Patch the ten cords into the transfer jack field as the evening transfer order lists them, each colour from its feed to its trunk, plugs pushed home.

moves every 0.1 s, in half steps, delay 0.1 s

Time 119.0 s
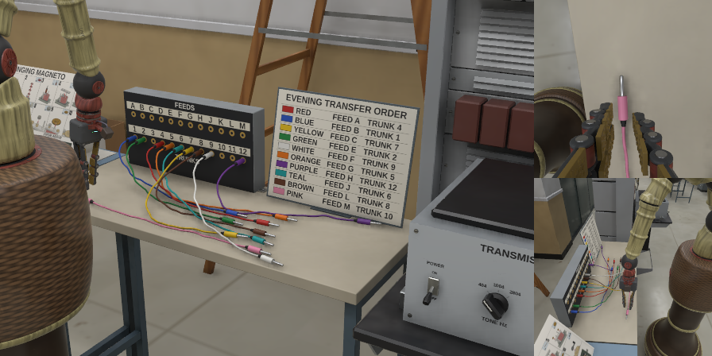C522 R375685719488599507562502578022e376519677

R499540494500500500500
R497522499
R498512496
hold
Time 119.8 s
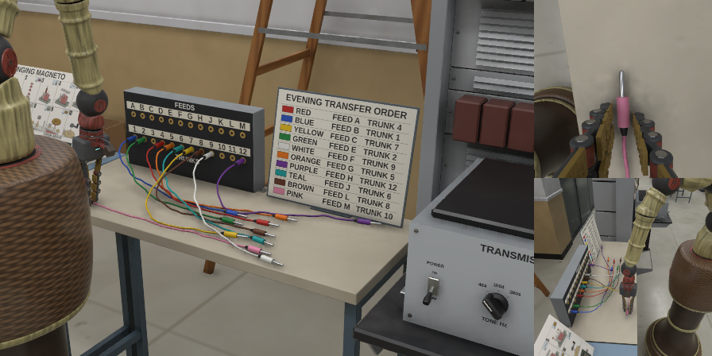C522 R375695718487599506562503578022e377528680

R499500498
hold
R501498497
hold
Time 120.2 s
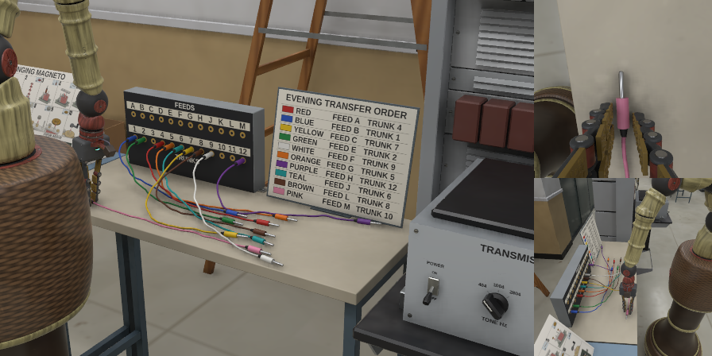C522 R375696719487599506562503578021e377528680

hold
hold
hold
R500492496
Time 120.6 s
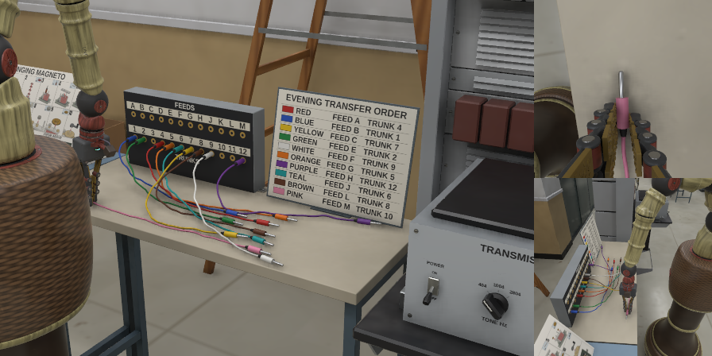C522 R375696719487599506562503578013e377528680

R503484497
R507460497502504499500
R516434497500508500500
R528410499500514500500
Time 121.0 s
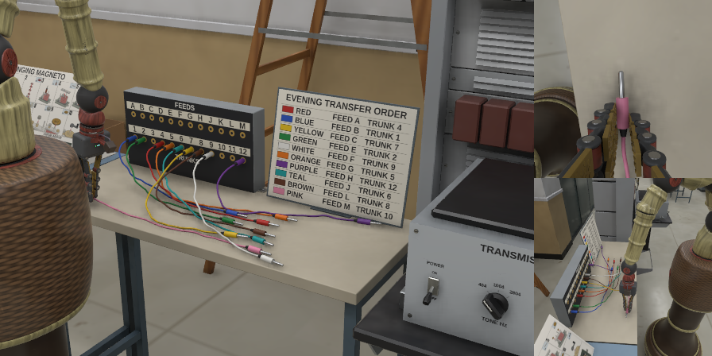C522 R376691719488599507564502577013e377525679

R539402500500522500500
R555412506500532500500
R569432509499540498500
R579454511497546499500
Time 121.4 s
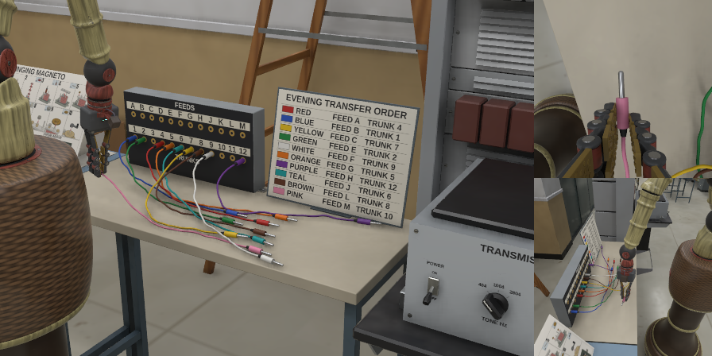C522 R385673719489599510576502565013e380510671

R586468512499552498500
R588478512499554498500
R589482509501554497500
R587486510501554497500
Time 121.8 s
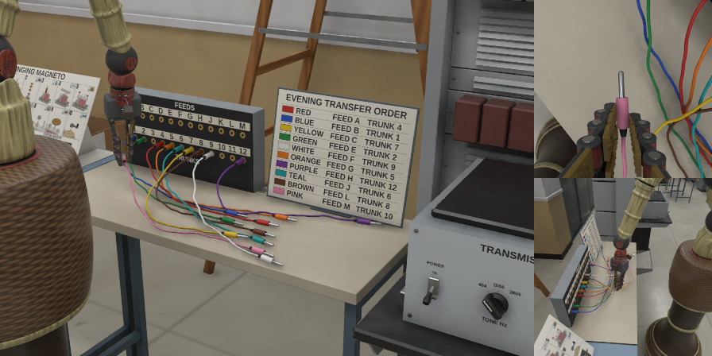C522 R403667722493599512594502534013e388506668

R588492512501554497500
R586496512499552498500
R588498512499552498500
R588496512500552496500
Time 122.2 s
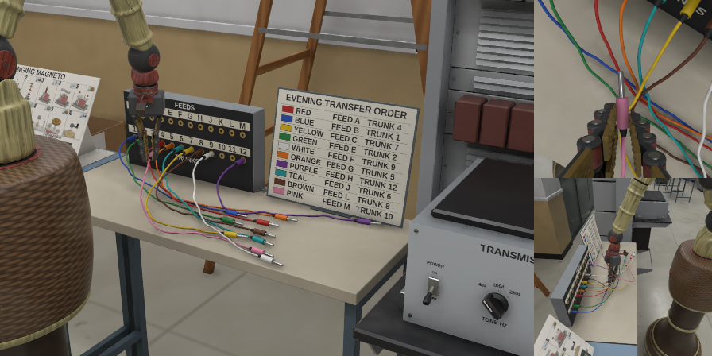C522 R421666725499599514600502497013e396507668

R589496513500554496500
R588496512500552496500
R589498513499548498500
R587504514499538498500
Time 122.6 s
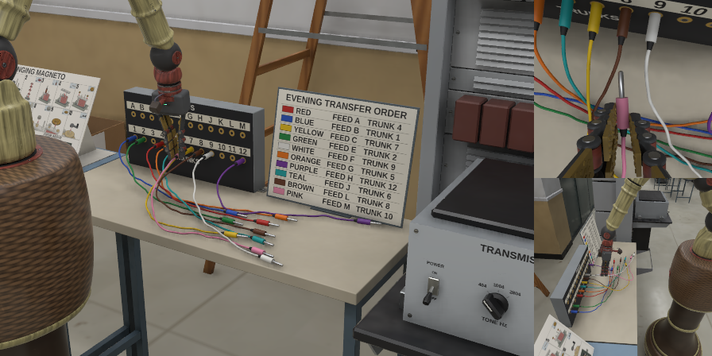C522 R439666727505599513592500461013e404510669

R583512516499528498500
R566522517501516497500
R545526517
R521524513
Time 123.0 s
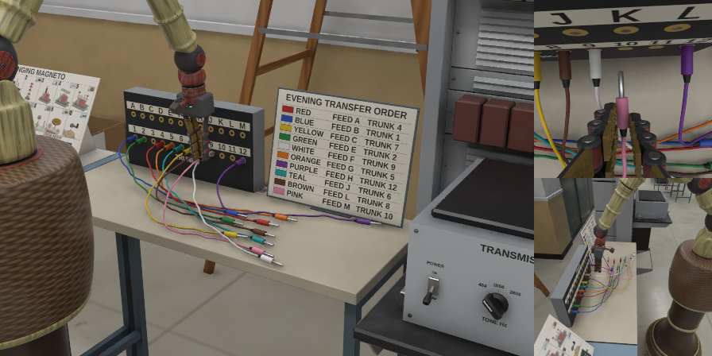C522 R455670731507599511584500445013e412516671

R508514508
R501504502
hold
R500498496
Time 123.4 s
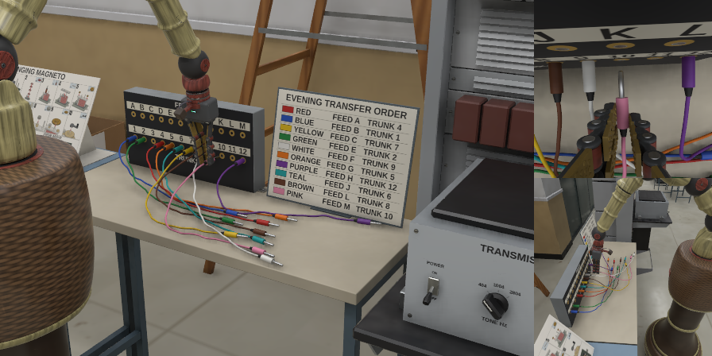C522 R456673733508599512584499446013e413521673

hold
hold
hold
R502496499
R503496501
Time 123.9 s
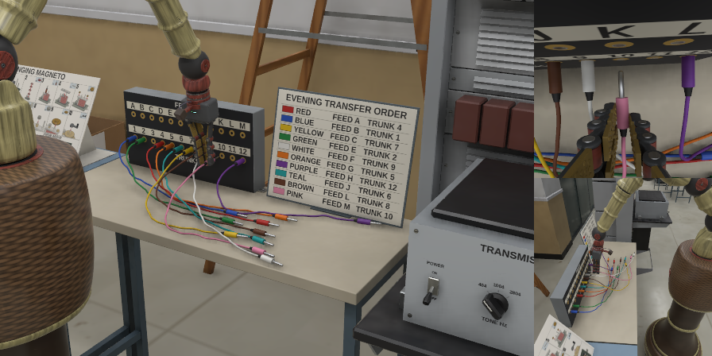C522 R457673733508599512584499446013e414521673

R503496503
R506496504498500501500
R508496508
R512496512
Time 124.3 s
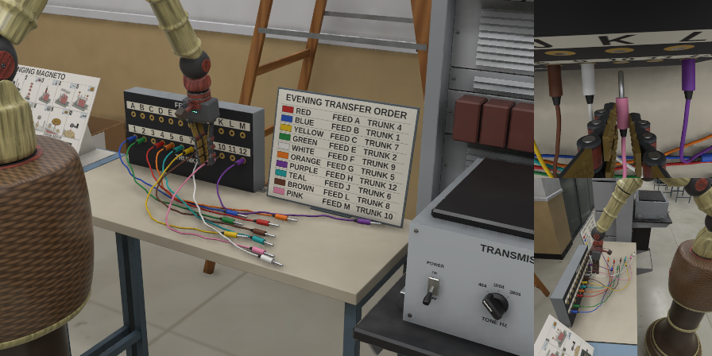C522 R457673734508599511584499446013e414522673

R512498517
R515498520
R517494523502500499500
R517492523504500498500
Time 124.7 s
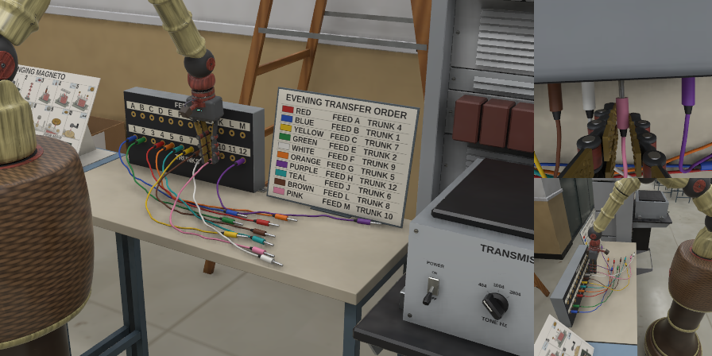C522 R460673738508599510584499446013e415524675

R519490529
R520488531
R523490532
R518490525507500497500
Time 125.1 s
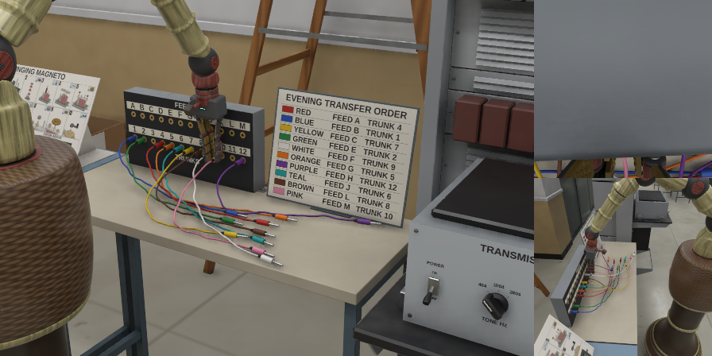C522 R462673741507599510584499446013e416527676

R510490513
R508492509
R503494503503500497500
R501496497
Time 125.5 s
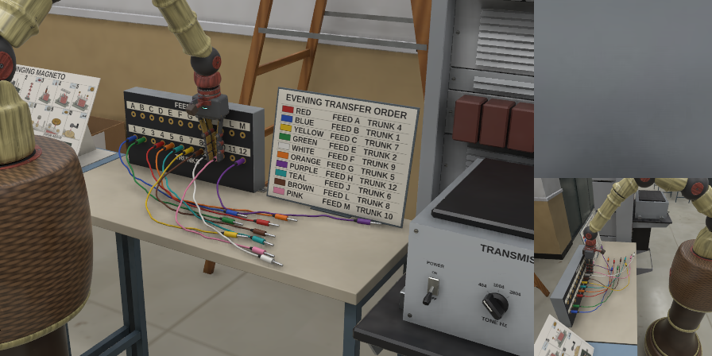C522 R463673742507599510584500446013e416528677

R500496496
hold
hold
R501494497500500500510
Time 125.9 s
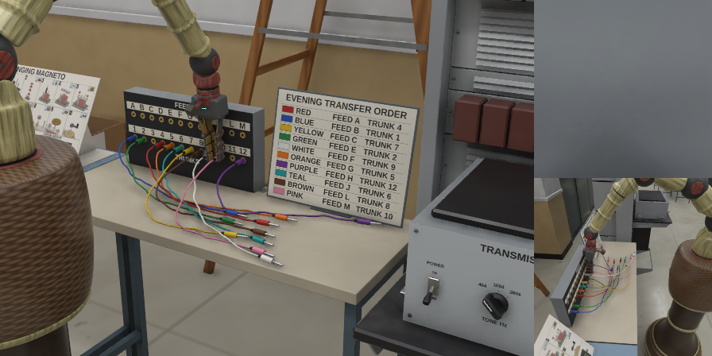C522 R463674742508599511584499446013e416527676

hold
hold
hold
hold
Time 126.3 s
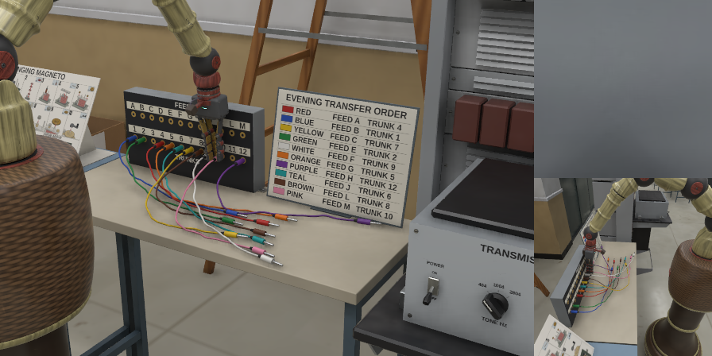C522 R463673742507599510584499446013e416527676

R498498495
hold
hold
R498490496
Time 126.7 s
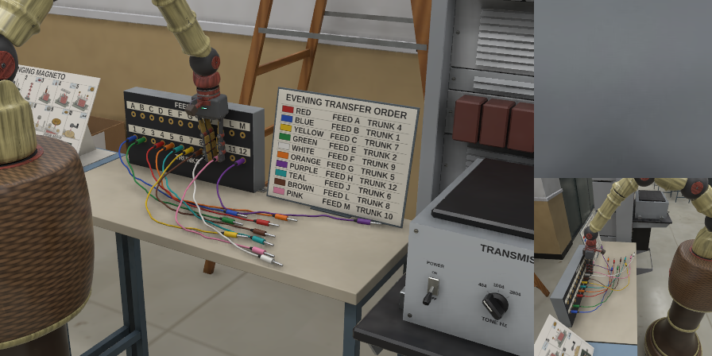C522 R463673742508599511584499446023e416527676

R497482493
R498470481500504500500
R504462463500512500500
R517462449501522502500
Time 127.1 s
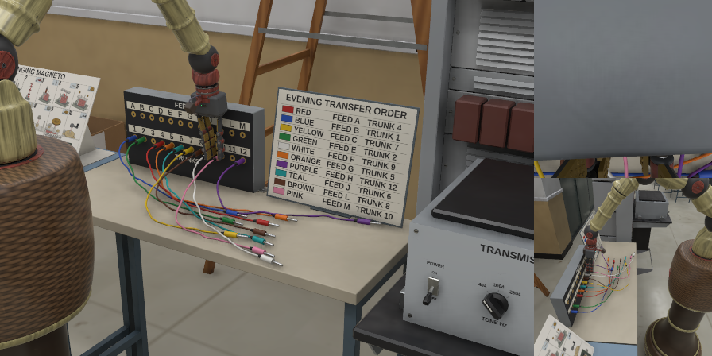C522 R462671741508599511584499445023e415524675

R529474437499534503500
R540488432497542503500
R543496433496548502500
R543498433496550502500
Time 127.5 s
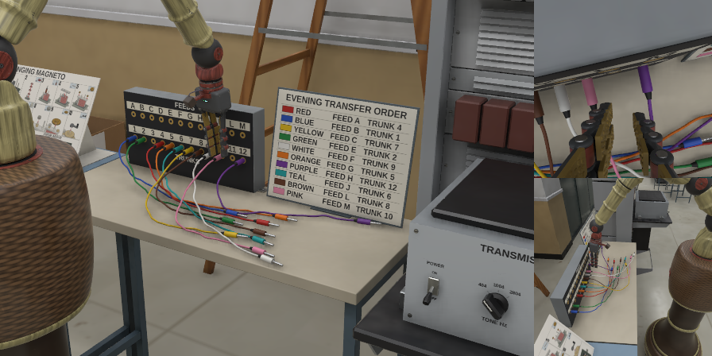C522 R467666729509599509570500428023e417518669

R540498432497550503500
R542496431497550503500
R542496431499550503500
R543496433499550503500
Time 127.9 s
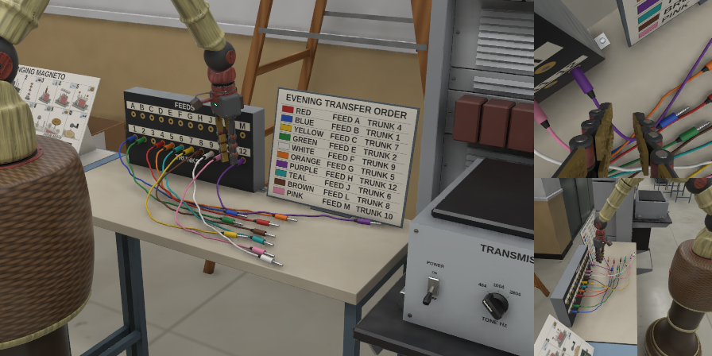C522 R476666716508600504541500409023e422517663

R543496433499550503500
R543496433499550503500
R540496432499550503500
R540498432499550503500
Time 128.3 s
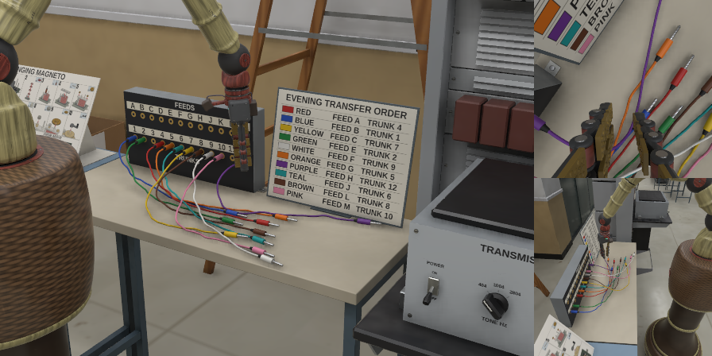C522 R484666703507600501506501400023e428517657

R541498434499550503500
R543502433499548503500
R543506433499544503500
R537510440501534502500
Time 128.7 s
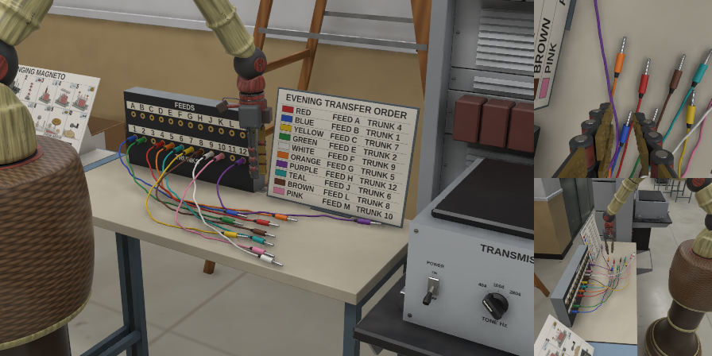C522 R493666689505600499471500404023e434517650

R526508454500522500500
R513504470500512500500
R503498488
hold
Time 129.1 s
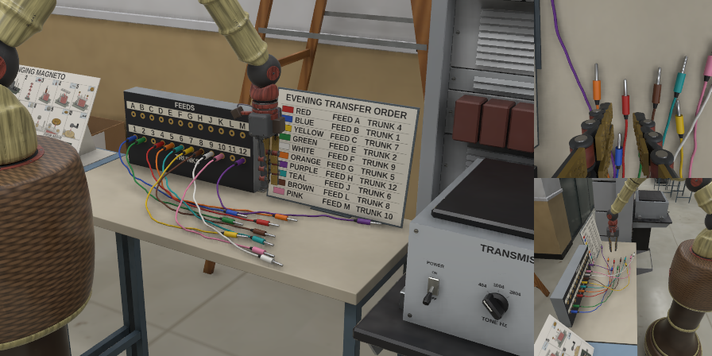C522 R499669679503600499455500411023e438519645

hold
hold
hold
hold
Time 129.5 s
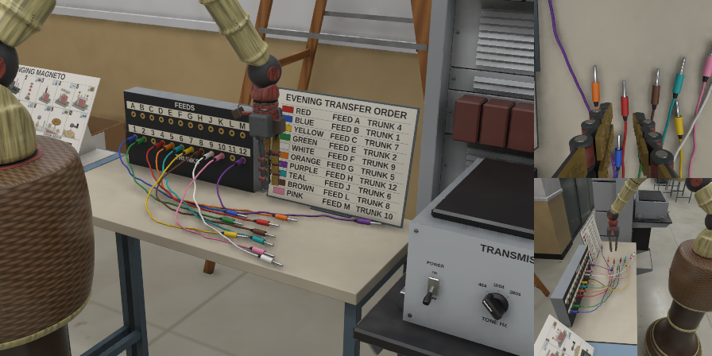C522 R499669679503600499454500411023e439519644

hold
R496496502
hold
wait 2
R493510499
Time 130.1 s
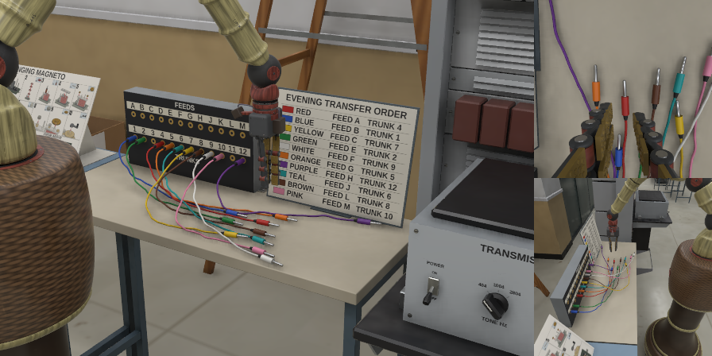C522 R499668679503600499454500411023e439519645

R489526500
R482552504499500498500
R477570508
R475582507
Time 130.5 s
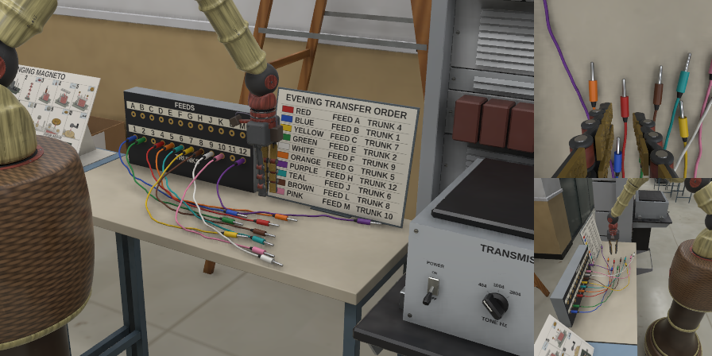C522 R497676680503600498454500411023e440522646

R478578505499502498500
R486566502
R491550500
R496530500
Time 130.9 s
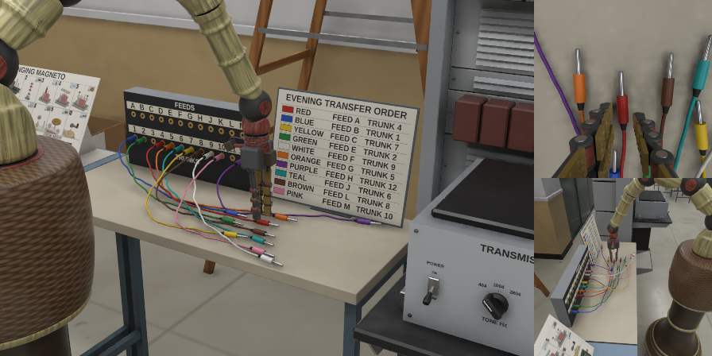C522 R494692681504600497453499412023e442534651

R497516499
R499504498
R499500498
hold
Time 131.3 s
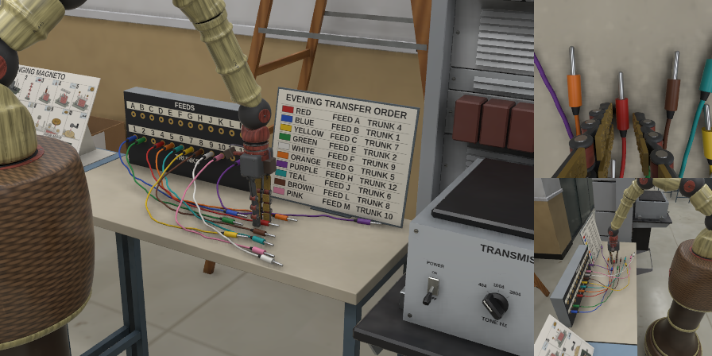C522 R494696681504600498453500411023e443538652

hold
hold
R497498499500500500477
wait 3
R497498499
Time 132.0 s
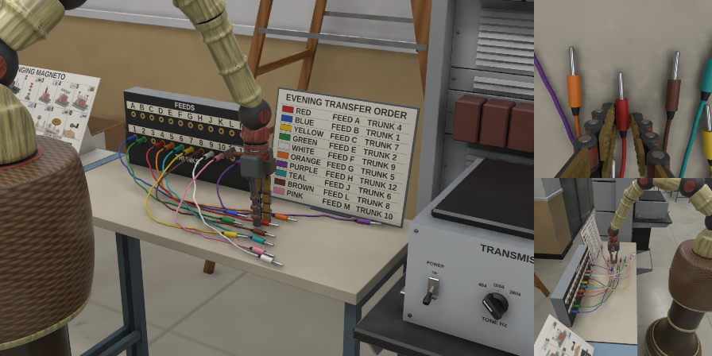C522 R494696681504600498453500412014e444538652

hold
hold
R497496499
R497488499
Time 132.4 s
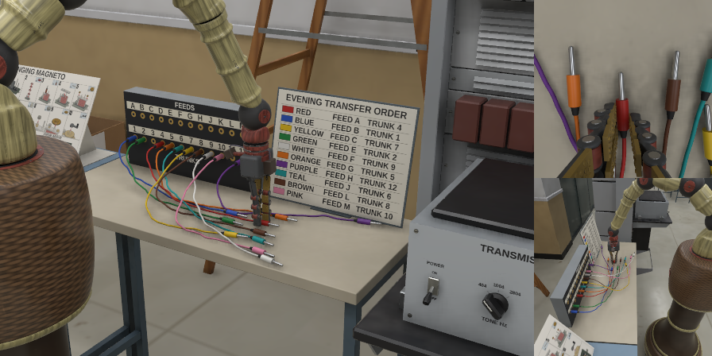C522 R494696681504600498453500411013e444538652

R496474502
R490446507500496500500
R481420513500492500500
R472398521500488500500
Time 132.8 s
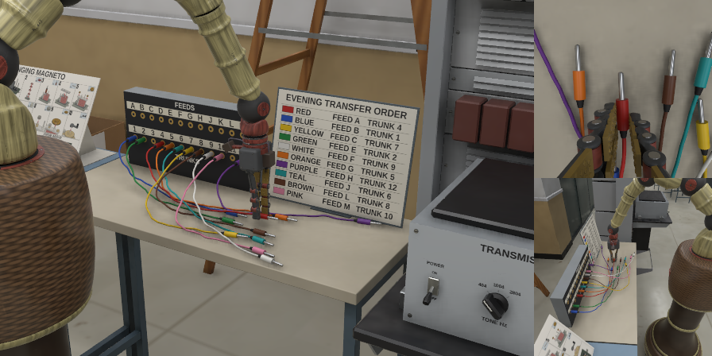C522 R493689682504600498455500411013e442534651

R463390529500486500500
R450400541499480503500
R439420551499474503500
R423448564499468503500
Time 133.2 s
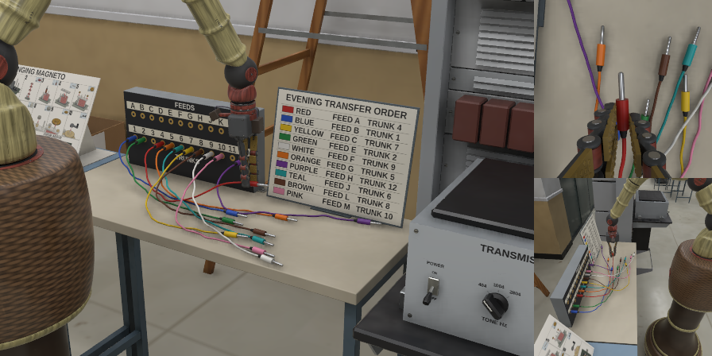C522 R485669688505600499466500406013e432518651

R412468574501464502500
R403480578501460502500
R404480579501458502500
R403482578501458502500
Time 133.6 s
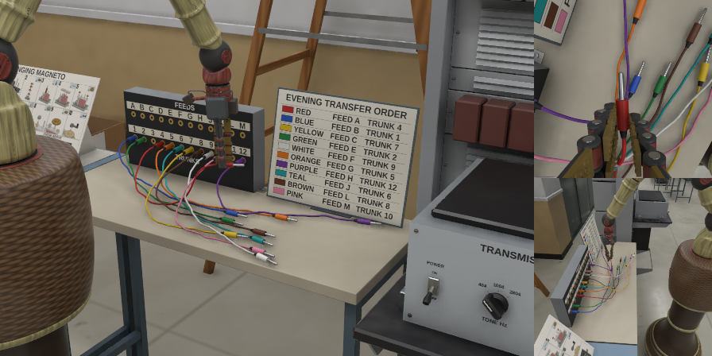C522 R467663704505600499491500400013e421511657

R404480579501458502500
R403482578501460502500
R406482579501460502500
R406482579501460502500
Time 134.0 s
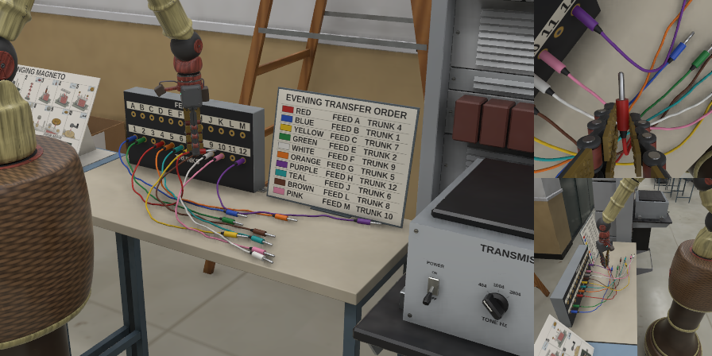C522 R448660721505600500520499402013e409509665

R407482578501458502500
R405482577501458502500
R405482577501460502500
R406482579501460502500
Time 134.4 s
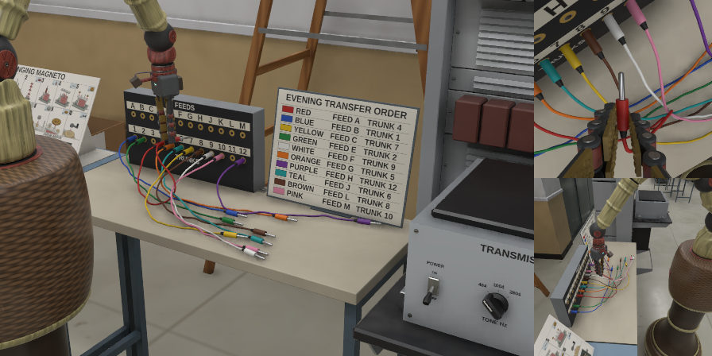C522 R429657737504600501548499412013e397509672

R407480578503460501500
R407482576503458501500
R407482576501460502500
R406480579501464502500
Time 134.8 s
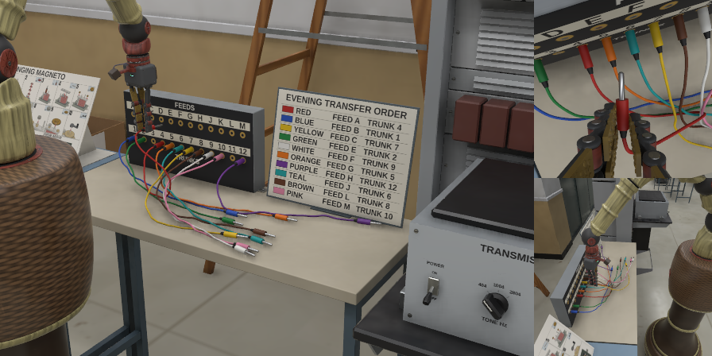C522 R410654754504600502571499429013e386511679

R407482578501468502500
R412486574503478501500
R423490569503488501500
R449502553501494502500
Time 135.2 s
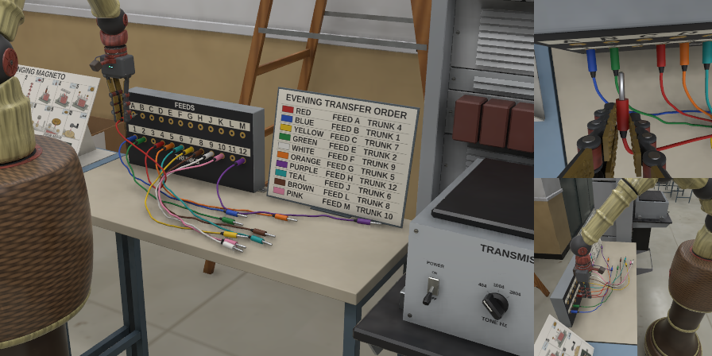C522 R391651771504600503583498444013e376516686

R476514539
R497520523
R505514511
R503504503
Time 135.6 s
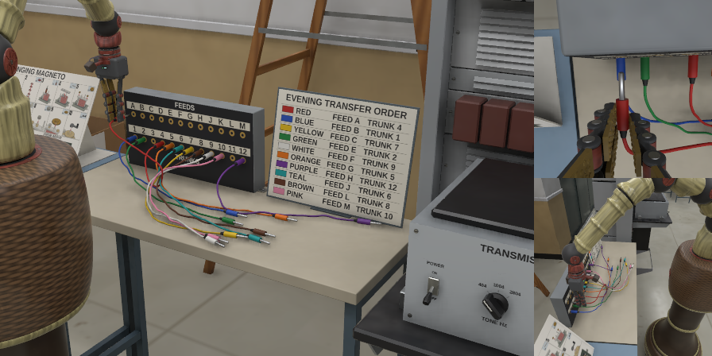C522 R387655779503600502584499446013e373523692

hold
hold
hold
R501496497
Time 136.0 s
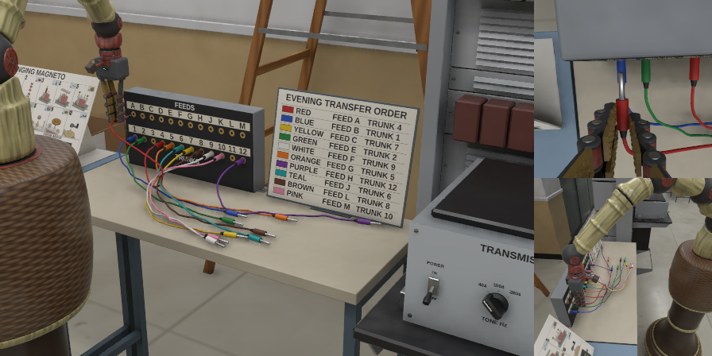C522 R387655779503600503584499446013e373524692

hold
hold
R504494494
hold
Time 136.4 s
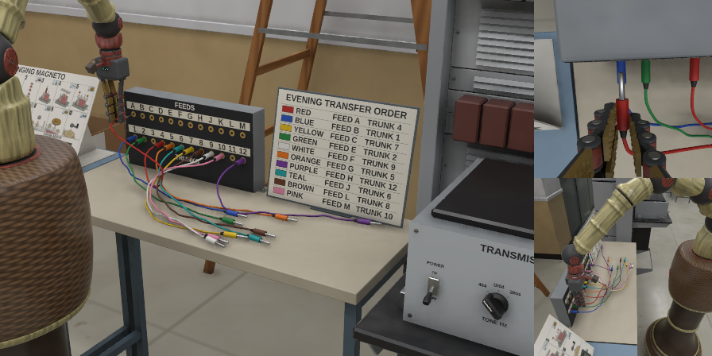C522 R387655779503600503584499446013e373524692

hold
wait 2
R499496498
R500496500501500502500
R502494504
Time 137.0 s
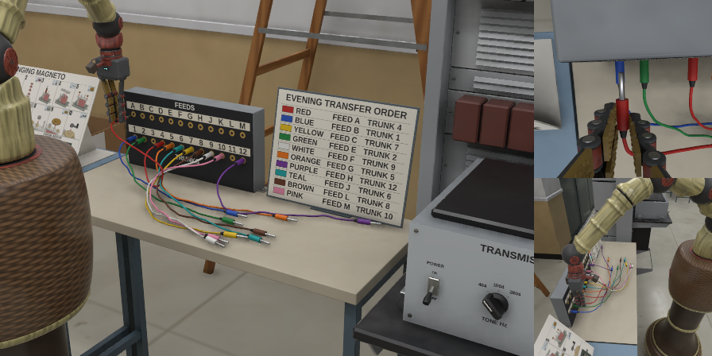C522 R387655779503600503584499446013e373524692

R505494507
R508494509
R510496513
R513494519
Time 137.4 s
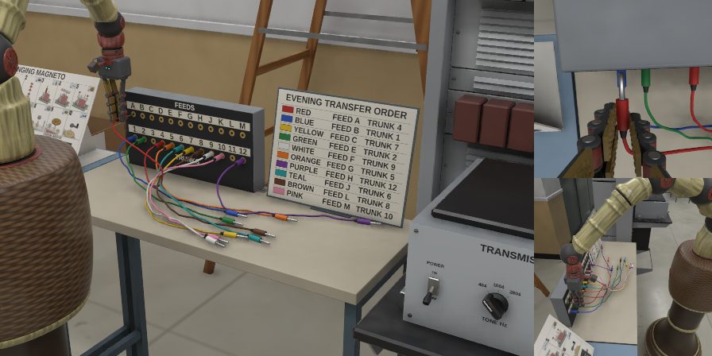C522 R388655781502600503584500446013e374525693

R515496520
R516494521502500499500
R517492523504500498500
R518492525
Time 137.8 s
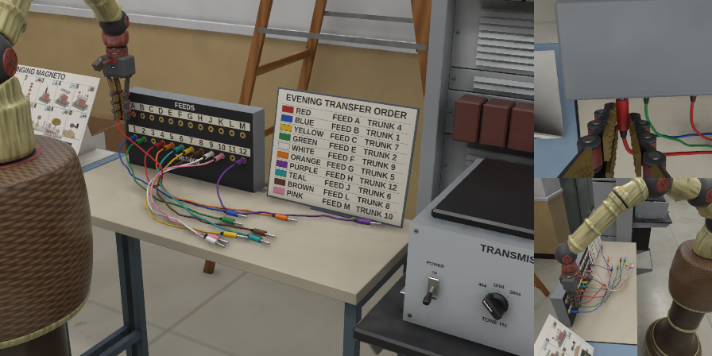C522 R391655785502600503584500446013e375528695

R519490529
R518490527505500498500
R513490519
R509492511
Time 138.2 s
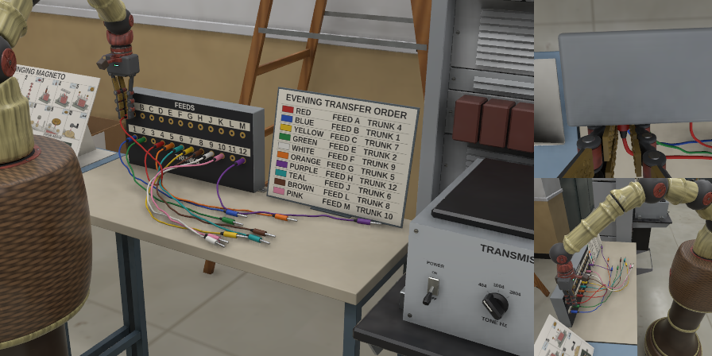C522 R393655788502600502584499446013e376533697

R506492508506500499500
R503494503
R498496496504500498500
hold
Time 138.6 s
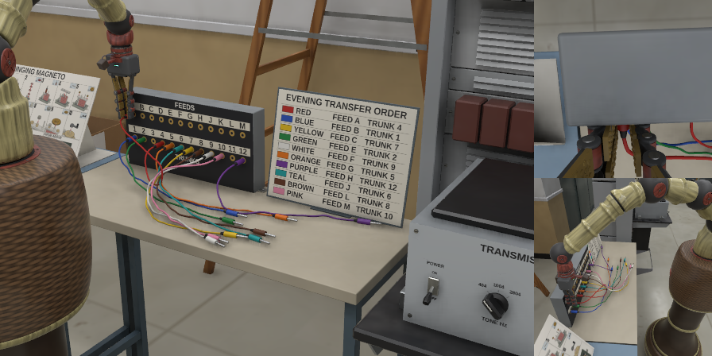C522 R393655788501600503584500446013e377532697

hold
R500496496
R500496496500500500510
hold
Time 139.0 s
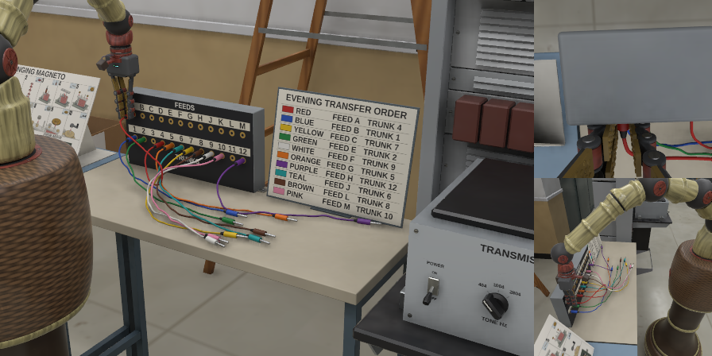C522 R393655788502600503584500446013e376531696

hold
hold
hold
hold
